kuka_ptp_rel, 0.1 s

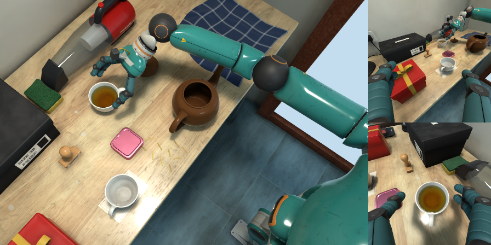R joints 96 28 -37 37 -87 66 -141, 735 -3 102, 28 71 -65, 93 -37 0, 98, tips 0 -59 146, 12 57 147, -12 57 147. L joints 20 51 52 126 -87 86 -109, 426 378 214, 75 -53 -39, -61 -79 -11, 126, tips 0 75 145, 12 -74 147, -12 -74 147. Torso joints 433. Camera 352 253 922, 17 -34 -92, -80 -60 8

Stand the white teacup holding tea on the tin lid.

R: PTP_REL {A1 0.02, A2 -0.03, A3 0.12, A4 -0.28, A5 0.20, A6 0.17, A7 -0.34}
R: GRIP(99.1)
